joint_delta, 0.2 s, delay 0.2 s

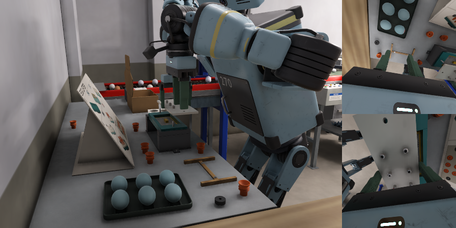R joints 165 2 -136 127 -48 37 168, 327 -54 145, 1 0 -100, 100 1 1, 99. L joints 115 61 -74 114 100 -107 55, 423 307 239, -1 0 -100, -1 -100 0, 46. Torso joints 453. Base. Camera 643 988 404, -26 -93 -27, -96 28 -2

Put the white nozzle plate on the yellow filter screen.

R447501470427494519458490 B500500500
